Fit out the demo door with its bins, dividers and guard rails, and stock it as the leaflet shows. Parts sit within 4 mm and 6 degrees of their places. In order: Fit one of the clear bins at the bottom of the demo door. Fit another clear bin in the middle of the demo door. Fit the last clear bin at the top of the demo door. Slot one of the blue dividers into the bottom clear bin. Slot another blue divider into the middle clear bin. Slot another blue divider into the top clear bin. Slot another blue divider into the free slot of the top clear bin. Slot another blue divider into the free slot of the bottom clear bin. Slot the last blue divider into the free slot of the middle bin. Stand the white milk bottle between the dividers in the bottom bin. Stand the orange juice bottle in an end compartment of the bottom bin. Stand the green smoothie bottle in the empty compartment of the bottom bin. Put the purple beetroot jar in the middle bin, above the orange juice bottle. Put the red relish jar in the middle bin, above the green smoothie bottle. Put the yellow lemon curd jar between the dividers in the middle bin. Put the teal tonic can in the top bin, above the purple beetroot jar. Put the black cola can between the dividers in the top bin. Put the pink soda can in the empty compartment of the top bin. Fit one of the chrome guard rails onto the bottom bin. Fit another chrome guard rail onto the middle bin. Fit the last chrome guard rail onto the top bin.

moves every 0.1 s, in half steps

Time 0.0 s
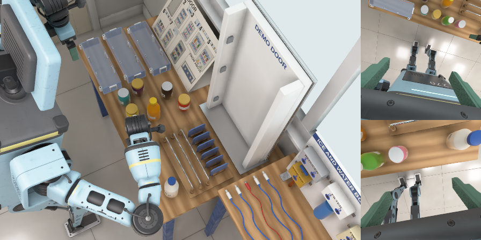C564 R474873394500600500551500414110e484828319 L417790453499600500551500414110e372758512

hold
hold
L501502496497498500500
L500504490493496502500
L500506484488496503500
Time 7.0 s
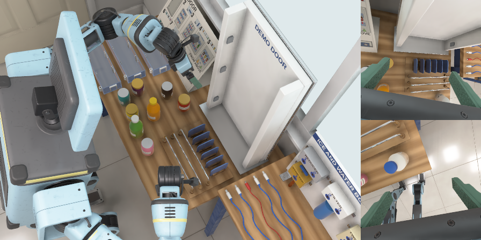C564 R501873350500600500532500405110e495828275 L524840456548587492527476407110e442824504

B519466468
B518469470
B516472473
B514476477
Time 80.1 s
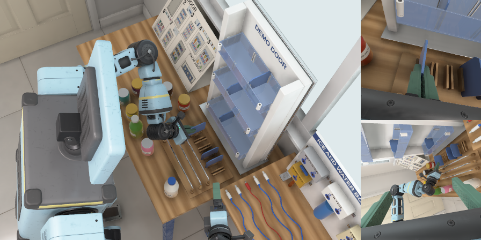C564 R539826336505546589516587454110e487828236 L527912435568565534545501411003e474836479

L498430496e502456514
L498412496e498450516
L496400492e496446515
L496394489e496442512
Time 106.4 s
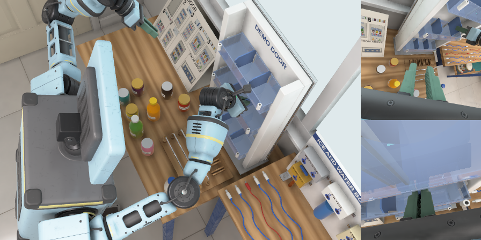C564 R571829423564570532545500411003e511809336 L489802476568570478509463408018e396815507

hold
hold
hold
R500520500e502504497
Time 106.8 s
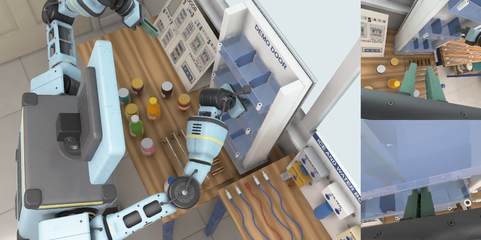C564 R571830423564570532545500411003e511809336 L489802476568570478509463408018e396815507

R499540502e504514495
R500546500
R500540500
R500526500
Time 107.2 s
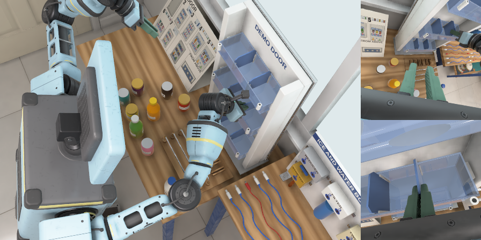C564 R571839423563570532545500411003e512813335 L489802476568570478509463408018e396815507

R500510500500500500515
hold
R500502500
hold
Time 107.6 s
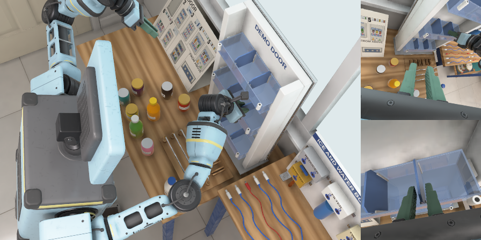C564 R571840423563570532545500411018e512814335 L489802476568570478509463408018e396815507

hold
hold
hold
R485484493
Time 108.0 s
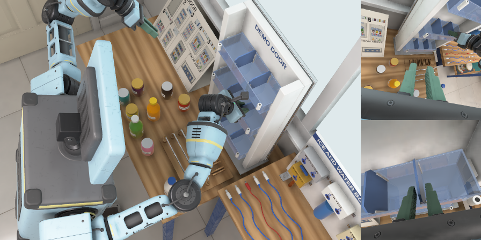C564 R571840423563570532545500411018e512814335 L489802476568570478509463408018e396815507

R470468486
R462458480501498498500
R456460475501494498500
R451470469503490500500e517490450
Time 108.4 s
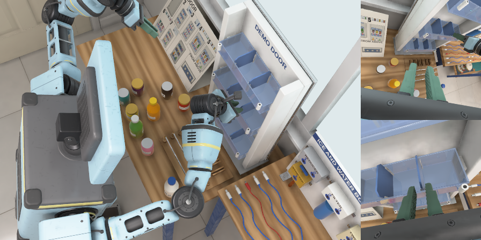C564 R563832419563570534547500412018e515812328 L488802476568570478509463408018e396815507

R446488465506486499540e518502438
R436508455507484501540e520520424
R429526449510482500540e517534414
R429540444508482499540
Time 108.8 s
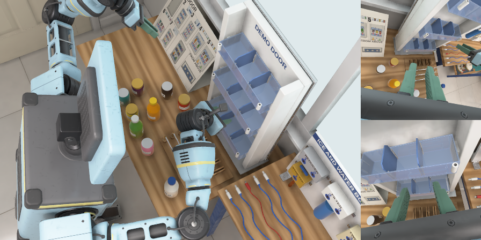C564 R549833410559567545557505418051e519815312 L489802476568570478509463408018e397815507

R432550444507482501529
R434558445507482501500
R438562446507482498500
R443566447505484497500e487548423
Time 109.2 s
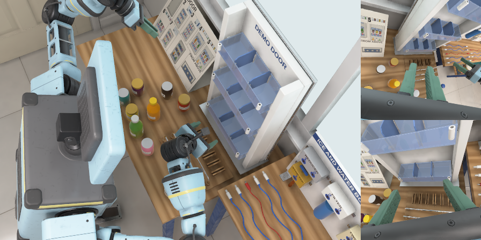C564 R535843399554564555566508426080e518826294 L489802476568570478509463408018e396815507

R446568449504484498500e482544427
R446570449504484498500e477548426
R449572449504484495500
R453574450502484494500
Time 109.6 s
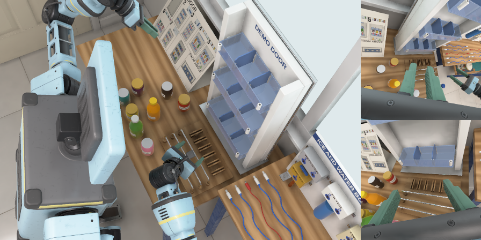C564 R523858387548560563575508435080e513837278 L489802476568570478509463408018e396815507

R454576451502482494500
R456578452502482494500
R459580452502484494500e449536432
R460582453501484493500e447532435
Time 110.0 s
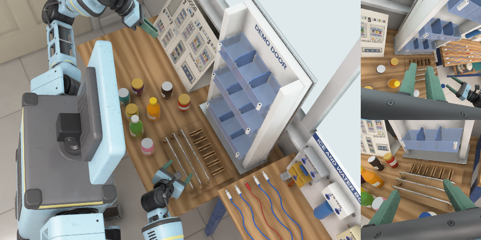C564 R512877375542557571584505446080e502847262 L489802476568570478509463408018e397815507

R462582455501484493500e443530440
R464584456501486493500e442526444
R468582457501488493500e445522454
R475572465499490494500
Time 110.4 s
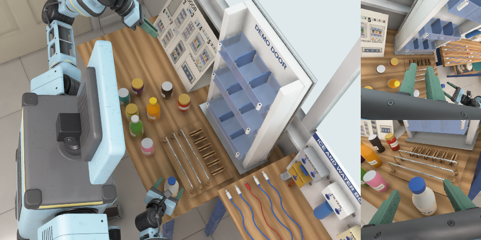C564 R504893367537554575589501455080e490853249 L488802476568570478509463408018e396815507

R480554474500492497500
R490528487501496498500
hold
hold
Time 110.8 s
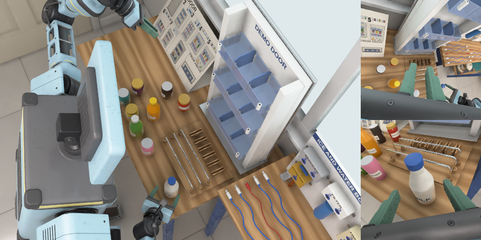C564 R501903362535553577591498459080e485855246 L489802476568570478509463408018e396815507

hold
R500500500
hold
R505506507500498500500
R509516520500494500500
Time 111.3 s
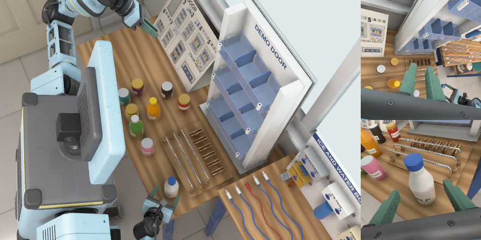C564 R501903362535553577592499460080e485855247 L488802476568570478509463408018e397815507

R514524531500494500500
R515528535500494500500
R514530534
R511528531500498500500
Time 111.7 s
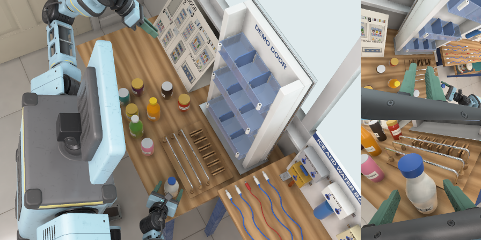C564 R505909370531553579593499464080e489859254 L489802476568570478509463408018e397815507

R507520523
R504508511
hold
hold
R500500500500500500460
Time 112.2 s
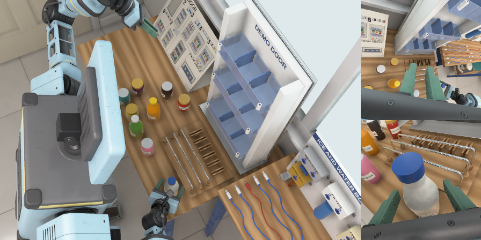C564 R506912373531553579593499464080e490861257 L489802476568570478509463408018e397815507

R500500500500500500460
R500500500500500500460
R500498500500500500460
R500500500500500500490
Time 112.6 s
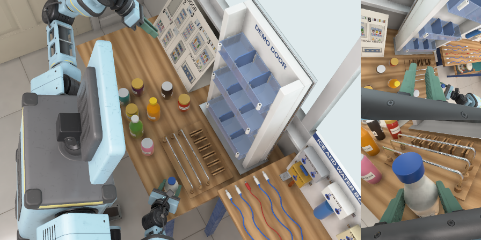C564 R506912373531553579593499464055e490861257 L489802476568570478509463408018e396815507

R500500500500500500490
R500500500500500500490
R500500500500500500490
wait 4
R500480500
R502458504500502500500e518476499
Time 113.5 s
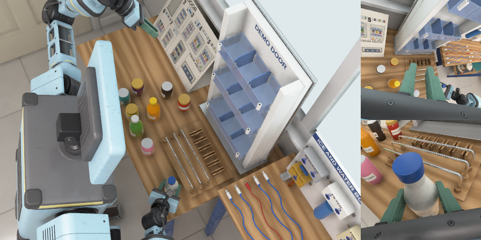C564 R506909373531553579593499464054e490861257 L489802476568570478509463408018e396815507

R507434513500506500500e530472511
R512422527500510500500e534478525
R522420546500512500500e542484546
R531424560500512500500e547486566
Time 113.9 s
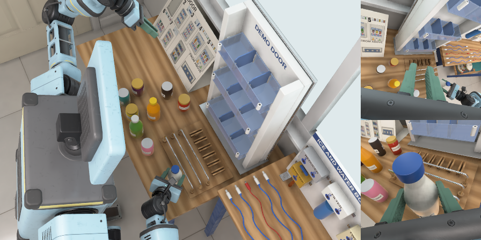C564 R509895379536553576591499458054e498855262 L488802476568570478509463408018e397815507

R539436569500514500500e548488578
R547448576501514498500e543488585
R554458581501512498500
R556466580500512500500
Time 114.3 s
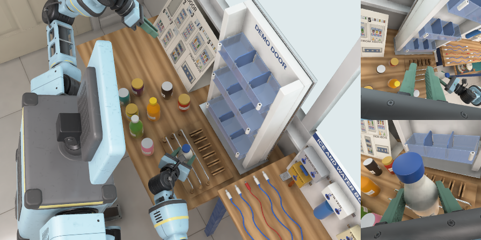C564 R519883395544553572586498449054e508853281 L489802476568570478509463408018e397815507

R562474580500512500500
R565482579500512500500e518484583
R567488576500510500500e512482581
R570490576501510498500e508484580
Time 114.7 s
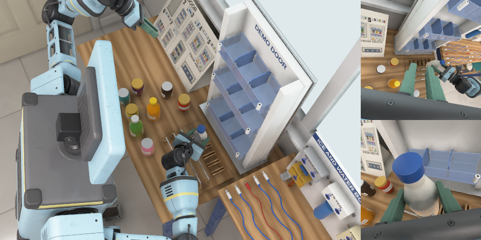C564 R536879415551553568581499441054e512849300 L489802476568570478509463408018e396815507

R574496571501510498500e503486577
R576498562500508500500e500484571
R568496546500506500500e498484554
R553498529e499486537
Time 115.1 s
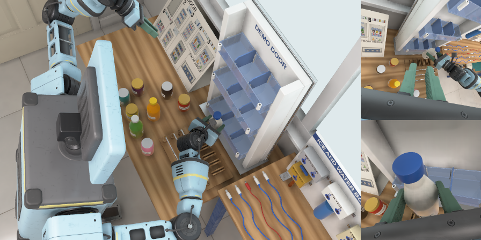C564 R550878427554553565577499437054e512846316 L489802476568570478509463408018e397815507

R528500512e499492517
hold
hold
R501500498
R504500501
